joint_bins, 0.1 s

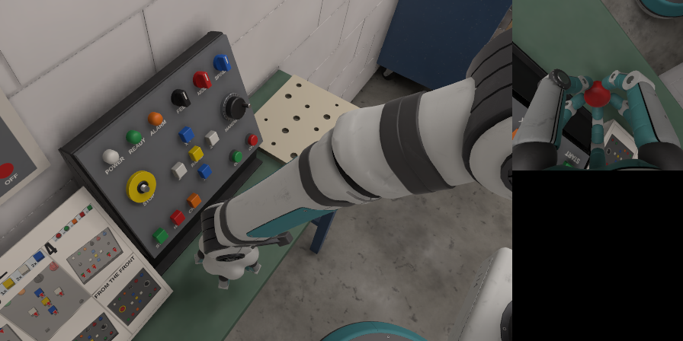R joints -18 34 116 -29 27 -38, 541 101 56, 15 -18 -97, 16 97 -16, 32, tips 0 -24 146, 22 -7 146, 14 19 146, -14 20 146, -23 -8 147. Torso joints 774. Base. Camera 335 341 831, 31 -47 -83, -81 -59 4

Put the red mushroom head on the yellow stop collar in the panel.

123 126 128 115 135 134 29 128 128 128 128 128 128 128 128 128 128 128 128 128 128 128 128 128 128 128
